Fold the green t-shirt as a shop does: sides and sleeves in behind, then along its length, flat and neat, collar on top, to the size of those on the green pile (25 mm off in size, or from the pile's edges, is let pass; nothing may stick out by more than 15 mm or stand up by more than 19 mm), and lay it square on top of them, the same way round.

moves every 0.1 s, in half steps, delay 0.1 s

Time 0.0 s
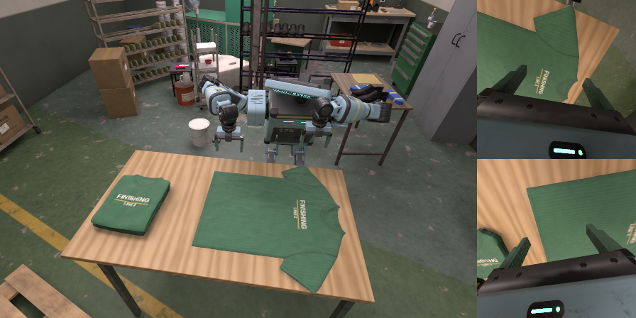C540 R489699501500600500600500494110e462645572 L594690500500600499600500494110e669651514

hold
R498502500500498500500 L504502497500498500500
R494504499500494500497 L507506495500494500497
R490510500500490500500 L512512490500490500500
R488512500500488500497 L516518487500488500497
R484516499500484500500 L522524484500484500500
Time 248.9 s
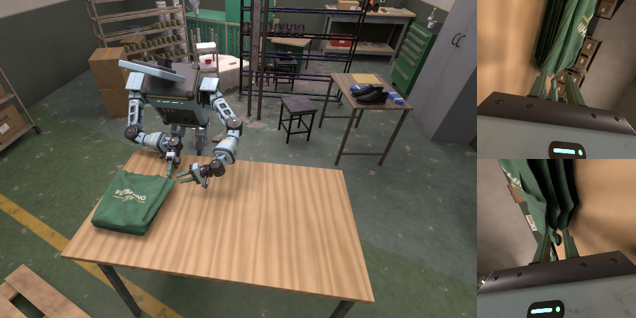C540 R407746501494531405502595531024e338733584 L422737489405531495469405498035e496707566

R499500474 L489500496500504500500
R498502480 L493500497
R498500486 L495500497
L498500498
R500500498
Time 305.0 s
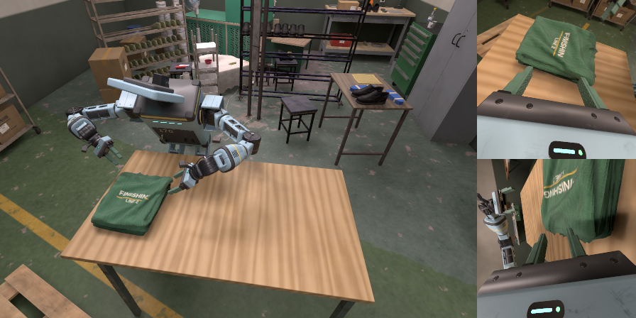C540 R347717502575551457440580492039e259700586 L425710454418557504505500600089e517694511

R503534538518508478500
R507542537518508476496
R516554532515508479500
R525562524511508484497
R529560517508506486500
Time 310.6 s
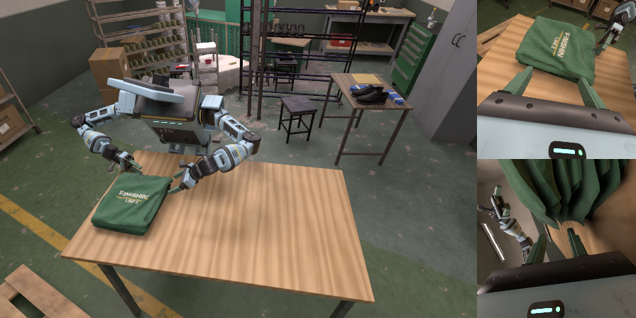C540 R366745512586528458475596513042e261713585 L425710454418557504505500600089e517694511

R498498488
R498498490
R499500494
hold
hold
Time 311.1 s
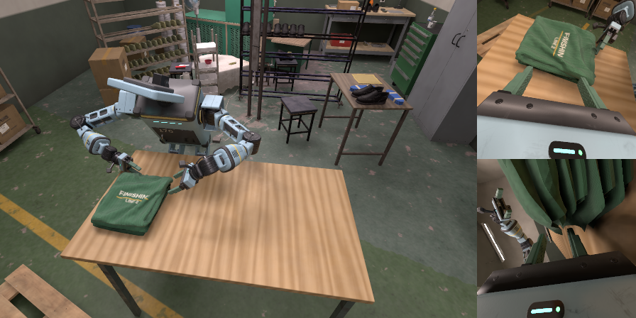C540 R366745509586528458475596513042e262714583 L425710454418557504505500600089e517694511

hold
R500498498498500500494
R499498496
R499496496500502498494
R499496496
R500496498500500500494
hold
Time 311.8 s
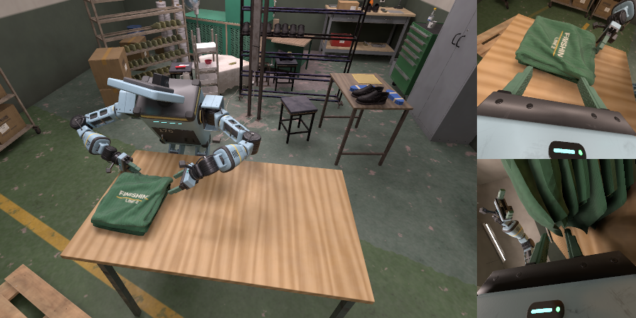C540 R366744509586527457476596512032e262714583 L425710454418557504505500600089e517694511

R500500500500500500494
R500500500
R500500500500500500494
hold
R500500500500500500495
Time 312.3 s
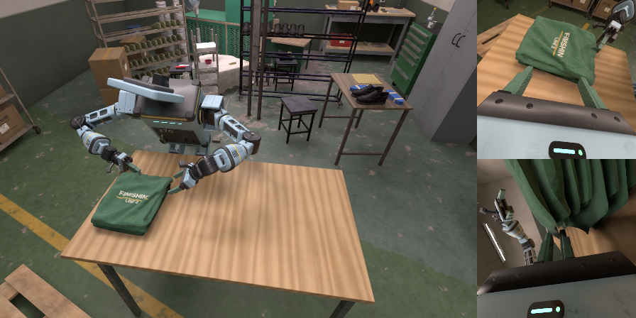C540 R366744508586527458476596512014e262714583 L425710454418557504505500600089e517694511

hold
R500500500500500500497
hold
R500500500500500500497
hold
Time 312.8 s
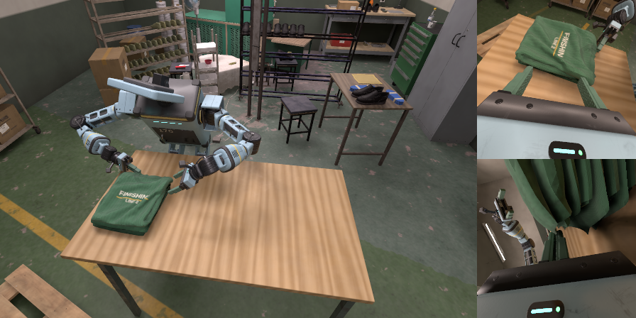C540 R366744508586527458475596512002e262714583 L425710454418557504505500600089e517694511

hold
R500500500500500500504
hold
hold
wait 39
R500496500
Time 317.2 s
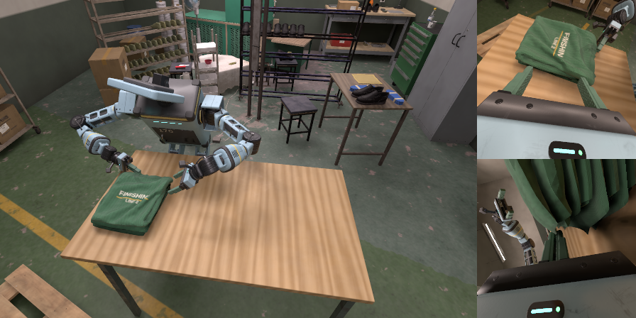C540 R366744508586527458475596512002e262714583 L425710454418557504505500600089e517694511

R500492502
R500490502
R499488504
R497486505
R497484505
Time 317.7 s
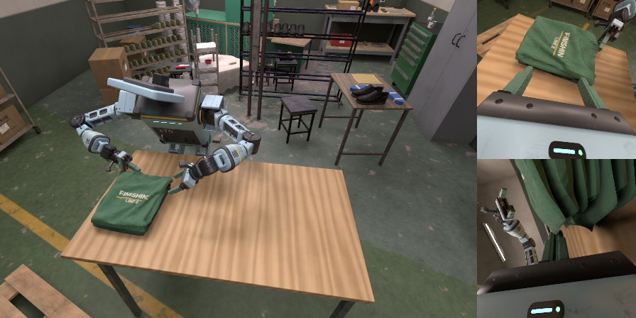C540 R365741509586527458475596512002e261712584 L425710454418557504505500600089e517694511

R495486507500498500500
R493490507
R491492508
R489494506
R487494506
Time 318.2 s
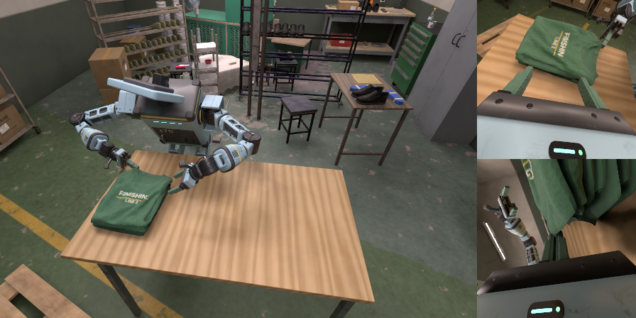C540 R364738511587528458475596512002e260710586 L425710454418557504505500600089e517694511

R487496506
R487496506
R487498504
R489500504
R492500501
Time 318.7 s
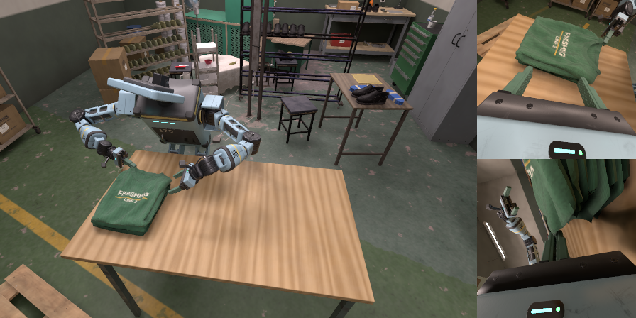C540 R360737512587527458475596512002e259708591 L425710454418557504505500600089e517694511

R496500501
hold
hold
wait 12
R498500500500500502500
R494500501
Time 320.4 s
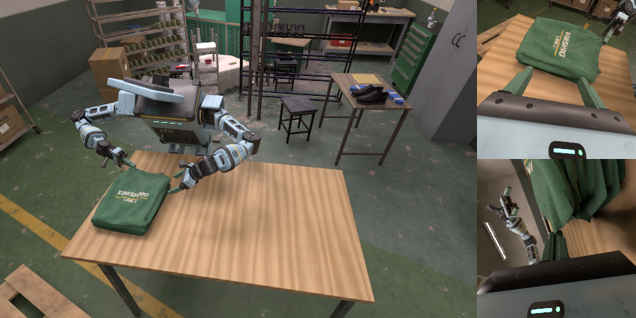C540 R359737513587527458475596512002e259707592 L425710454418557504505500600089e517694511

R490498502
R490500502
R492502501
R496502499
R500502498
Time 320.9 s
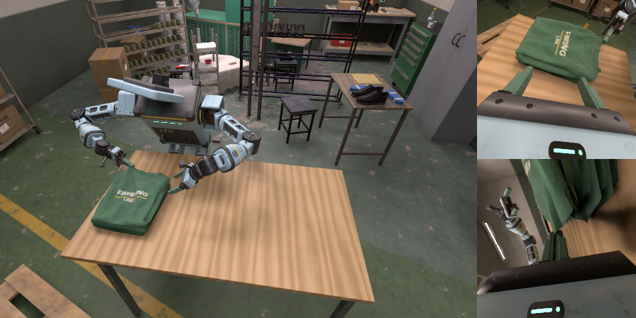C540 R357737513586528458475596512002e259706593 L425710454418557504505500600089e517694511

R504504497
R509506496
R513508496
R515510495
R515512495
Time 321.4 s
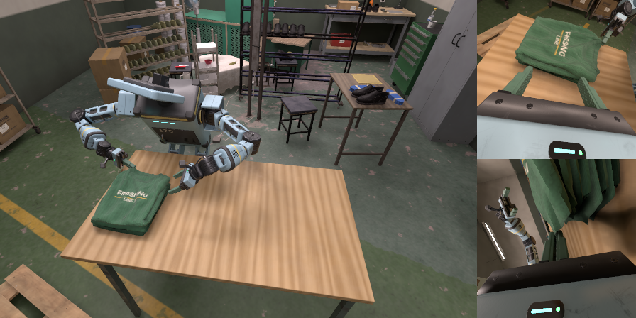C540 R359739512586528458475596512002e259708591 L425710454418557504505500600089e517694511

R511510496
R507508495
R504506497
hold
hold
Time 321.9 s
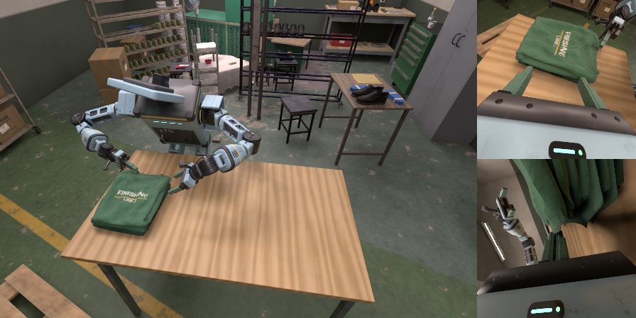C540 R361741511586528458475596512002e260711588 L425710454418557504505500600089e517694511

hold
R498500502500502498510
R499502506500502498516
R499502506
R499502504500500500510
R498502502
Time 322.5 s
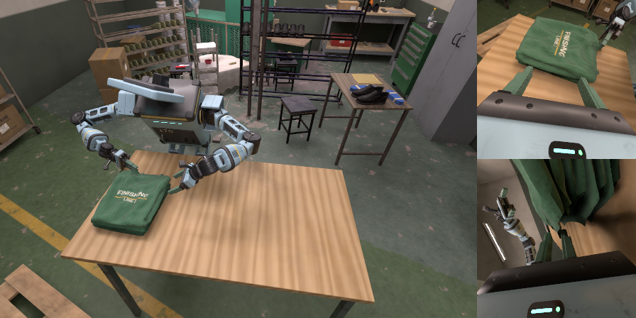C540 R361741512586527457475596512018e260710590 L425710454418557504505500600089e517694511

R498502502
R497502507
R494500511
R489498516
R483494517e495486529
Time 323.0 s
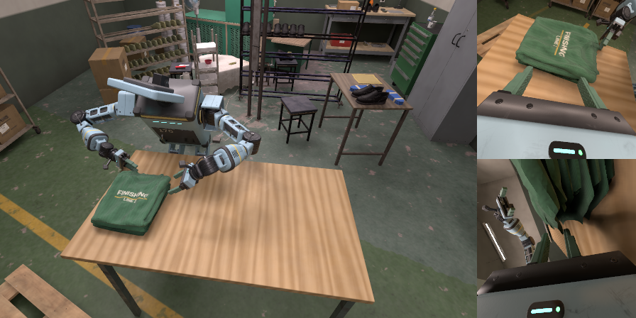C540 R360742514586527457476596512028e260710592 L425710454418557504505500600089e517694511

R476492512e497486529
R473492507500498500500e498484523
R474492503e498486521
R476492502500498500500e499488516
R478494504e499492518
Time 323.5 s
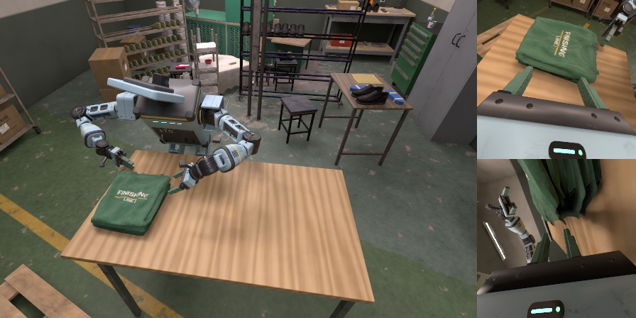C540 R354740517586527458476596512028e259705598 L425710454418557504505500600089e517694511

R480494504500498500500e501500518
R480494502e503506518
R473492499500498500497e504508520
R461490497500496500500e505514526
R450488495500496498496e509528529
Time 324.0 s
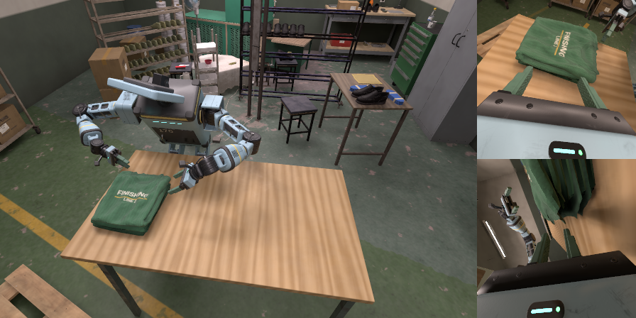C540 R347738517587528459475596512026e259705604 L425710454418557504505500600089e517694511

R441488486498496498500e512542524
R435488477498496498500e513550514
R438490462497498496500e512552490
R448490448499498496496e512556467
R459492440499498496500e516560450
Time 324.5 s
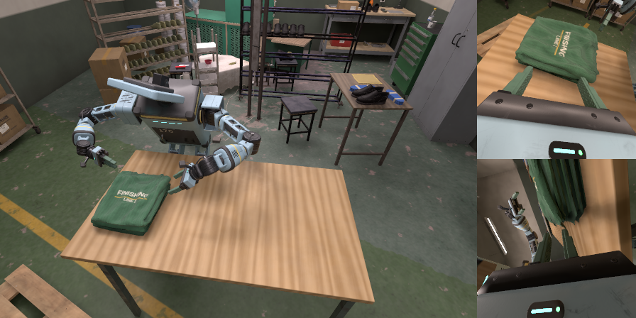C540 R331735512589525462477597510022e262716608 L425710454418557504505500600089e517694511

R466494435e522566441
R472496432498500498500e531570434
R477498431498500498496e532560427
R483500428500500498500e525536426
R487500427500500498500e521518425
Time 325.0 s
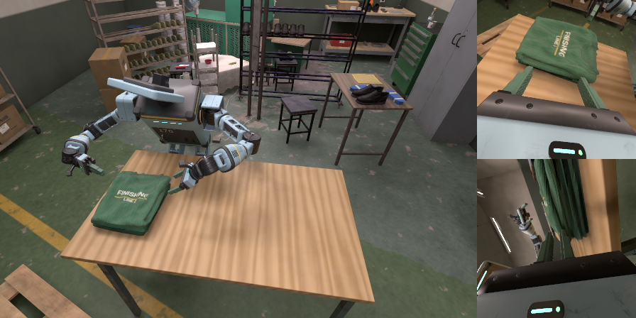C540 R322734496590523463479597509014e269734591 L425710454418557504505500600089e517694511

R487498427e521512427
R487500427500502498500e524508429
R487500427500502498500e524502431
R490500431498502498497e525496433
R492502443498502500497
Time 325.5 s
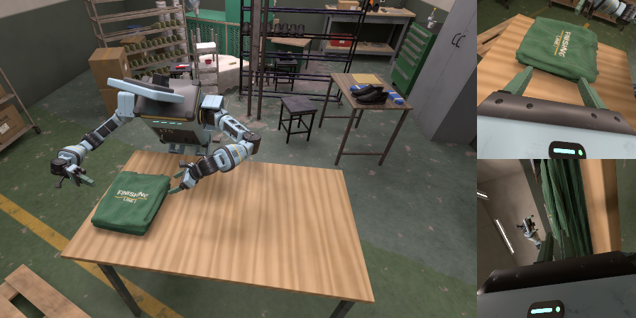C540 R319734474591521463481598508014e275737570 L425710454418557504505500600089e517694511

R493500459
R496500478500500500500
R499500492
hold
hold
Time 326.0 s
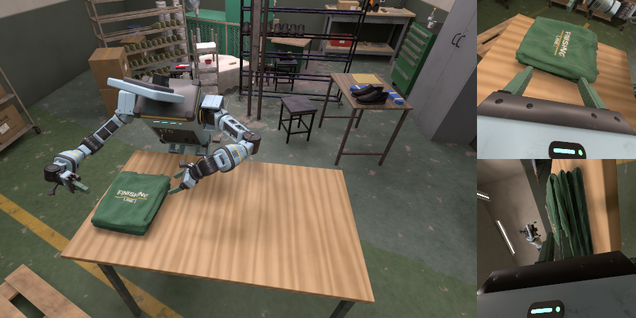C540 R318734464591521463481598508011e279736560 L425710454418557504505500600089e517694511

R501494504503500504505
R501486506503500508516
R504476509504500511500
R508468513507500517512
R509462515507500519500
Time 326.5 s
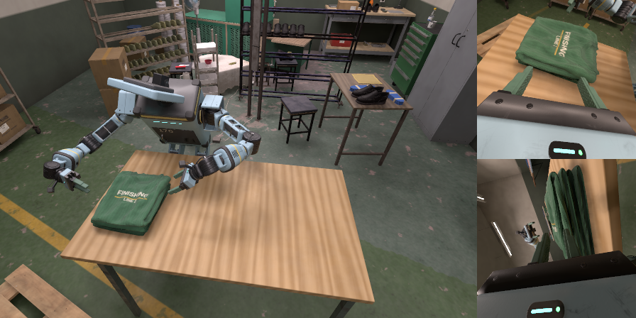C540 R318731465589526464476597510027e277733561 L425710454418557504505500600089e517694511

R511462514508500521512
R510460512510500523500
R512460512510498521510
R514462512508498521500
R514466510508498523509
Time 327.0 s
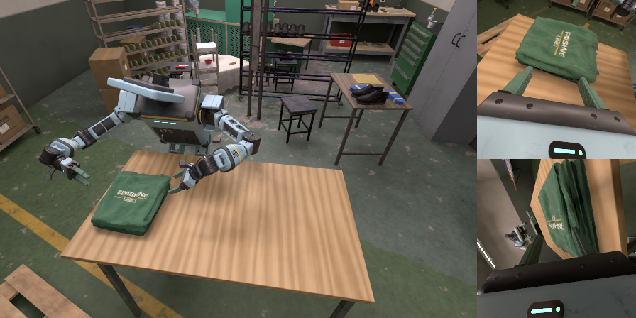C540 R321720469582546467457589517062e273724559 L425710454418557504505500600089e517694511

R513466506510498521500
R515466503510498521507e500460476
R514470501508498521500
R514470500508498521507
R516472499510498523500
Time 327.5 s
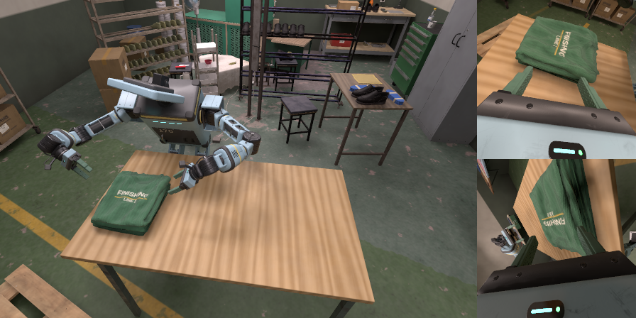C540 R324712470572563472441577523078e273713552 L425710454418557504505500600089e517694511

R516474497508500521500
R510484498504500511500
hold
hold
R510488498504498509506
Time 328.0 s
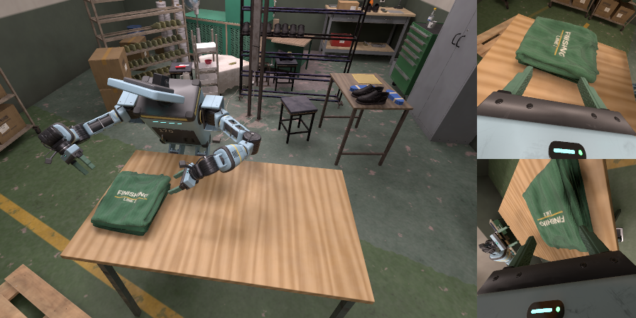C540 R327706470561576477429565527085e276707546 L425710454418557504505500600089e517694511

R520476496507496519512
R524472496508496523500
R524474496508498523504
R524476496508498521500e525452469
R526478495508498521504e522444476
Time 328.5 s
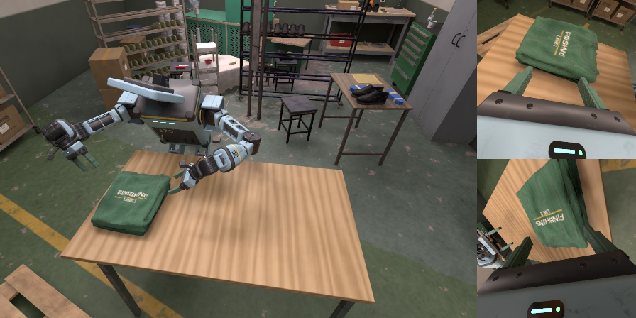C540 R332700469549586483419552529101e282699537 L425710454418557504505500600089e517694511

R528478497508498521500e524442477
R530478497506498521500e527442479
R528482495506496521500e529444481
R524484498507496519503e531454480
R518488499504498513500e523464490
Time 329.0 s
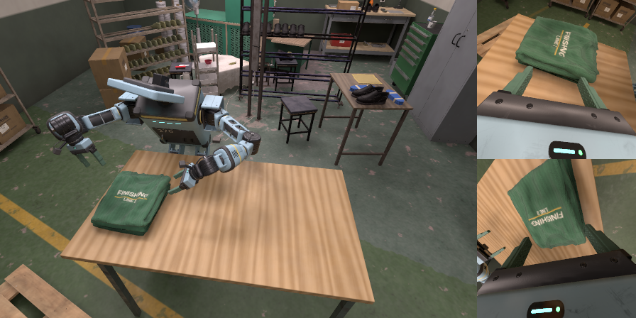C540 R339694468530595490410532530105e289683531 L425710454418557504505500600089e517694511

R514492498501500508500e515470493
hold
R502498500500500502500
hold
hold
